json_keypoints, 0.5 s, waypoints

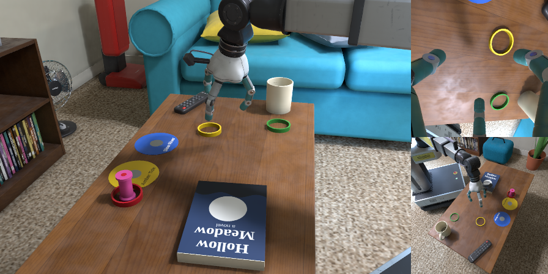R 340 -634 132, 0 -32 -95, -86 -48 16, 99, tips 0 -58 147, 50 29 147, -49 28 147. Camera 784 66 497, -43 -76 -49, -86 51 -3
{"arm": {"points": [339.3, -595.4, 245.5, 390.8, -605.3, 122.3, 288.5, -662.8, 141.5], "thumb": [0.0, -57.5, 146.9], "index": [50.0, 28.9, 146.9], "middle": [-49.5, 28.4, 147.1]}}

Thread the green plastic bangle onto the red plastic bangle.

{"arm": {"points": [136.7, -622.5, 244.8, 189.3, -626.0, 121.7, 94.9, -695.9, 140.9], "index": [49.8, 29.4, 146.8], "middle": [-49.8, 28.5, 147.0]}}
